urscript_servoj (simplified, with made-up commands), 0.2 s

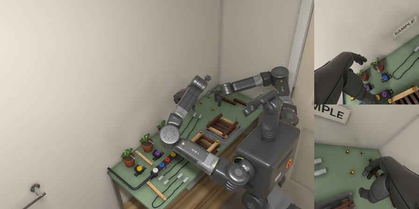R joints 109 59 -113 111 55 -82 99, 503 -343 115, 5 -2 -100, 74 -67 5, 29, tips 15 25 124, 24 69 125, 6 69 125, -10 40 66, -22 39 60. L joints 109 15 -73 92 71 -102 72, 484 -4 328, 0 0 -100, -100 0 0, 96, tips 15 12 123, 23 -106 124, 6 -106 125, -10 -40 66, -21 -39 60. Torso joints 312. Base. Camera -375 939 1391, 59 -51 -63, -71 -70 -10
right: servoj([1.9022, 1.0252, -1.9770, 1.9363, 0.9629, -1.4315, 1.7336])
right: rq_move(178)
right: set_thumb([0.015, 0.025, 0.124])
right: set_index([0.024, 0.069, 0.125])
right: set_middle([0.006, 0.069, 0.125])
right: set_ring([-0.010, 0.040, 0.066])
right: set_little([-0.022, 0.039, 0.060])
left: servoj([1.8968, 0.2611, -1.2701, 1.6004, 1.2350, -1.7768, 1.2538])
left: rq_move(0)
left: set_thumb([0.015, 0.012, 0.123])
left: set_index([0.023, -0.106, 0.124])
left: set_middle([0.006, -0.106, 0.125])
left: set_ring([-0.010, -0.040, 0.066])
left: set_little([-0.021, -0.039, 0.060])
set_torso([0.312])
set_base([0.000, 0.000, 0.0000])

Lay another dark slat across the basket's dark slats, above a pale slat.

right: servoj([1.8617, 1.0068, -1.9726, 1.8063, 0.9841, -1.4643, 1.7918])
right: rq_move(177)
right: set_thumb([0.015, 0.024, 0.124])
right: set_ring([-0.010, 0.040, 0.065])
right: set_little([-0.021, 0.039, 0.059])
left: servoj([1.8969, 0.2605, -1.2701, 1.5995, 1.2353, -1.7770, 1.2533])
set_base([0.000, 0.000, 0.0003])
